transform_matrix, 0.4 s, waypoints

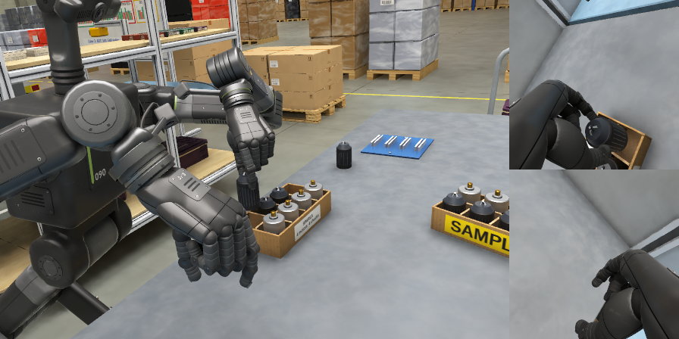R 499 -353 161, 0 0 -100, 100 0 0, 32, tips 15 14 124, 15 79 125, 7 43 74, -10 40 66, -21 39 59. L 419 -24 141, 0 0 -100, -61 80 0, 22, tips 15 -21 124, 15 -72 125, 7 -45 63, -10 -42 56, -22 -42 51. Base. Camera 696 -742 456, -32 88 -36, 95 31 -9
right matrix: -0.004 1.000 0.002 0.499 1.000 0.004 0.004 -0.353 0.004 0.002 -1.000 0.161; gripper: 0.032; thumb: 0.015 0.014 0.124; index: 0.015 0.079 0.125; middle: 0.007 0.043 0.074; ring: -0.010 0.040 0.066; little: -0.021 0.039 0.059
left matrix: -0.795 -0.606 0.001 0.419 -0.606 0.795 -0.001 -0.024 0.000 -0.001 -1.000 0.141; gripper: 0.022; thumb: 0.015 -0.021 0.124; index: 0.015 -0.072 0.125; middle: 0.007 -0.045 0.063; ring: -0.010 -0.042 0.056; little: -0.022 -0.042 0.051
base: 0.000 0.000 0.000

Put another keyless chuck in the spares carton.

right matrix: -0.005 1.000 0.003 0.499 1.000 0.005 0.003 -0.352 0.003 0.003 -1.000 0.161; middle: 0.007 0.043 0.073
left matrix: -0.795 -0.607 0.001 0.419 -0.607 0.795 -0.001 -0.023 0.000 -0.001 -1.000 0.102; gripper: 0.007; thumb: 0.015 -0.041 0.120; index: 0.017 -0.053 0.120; ring: -0.010 -0.043 0.056; little: -0.021 -0.042 0.051
